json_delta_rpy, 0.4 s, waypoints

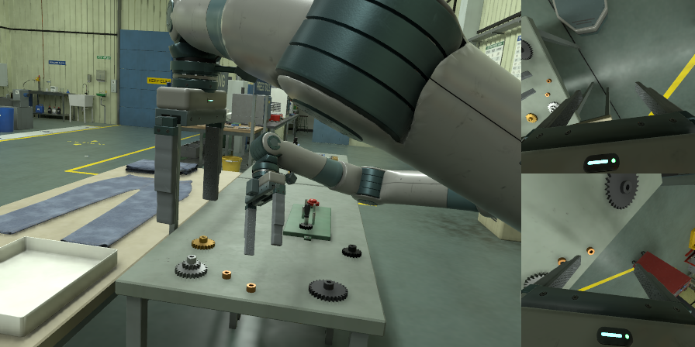R 649 -155 114, -18 53 -83, -64 58 51, 128. L 662 196 303, 0 0 -100, 0 100 0, 128. Base. Camera 391 726 471, 29 -94 -20, -95 -31 7

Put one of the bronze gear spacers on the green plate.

{"right": {"position": {"x": 33.7, "y": 28.9, "z": -0.2}, "rotation": {"roll": -13.2, "pitch": -3.1, "yaw": 2.6}}, "left": {"position": {"x": -0.1, "y": 0.1, "z": 0.1}, "rotation": {"roll": -0.1, "pitch": -0.1, "yaw": 0.0}}, "base": {"forward": 0.2, "left": 0.3, "turn_left": 0.0}}
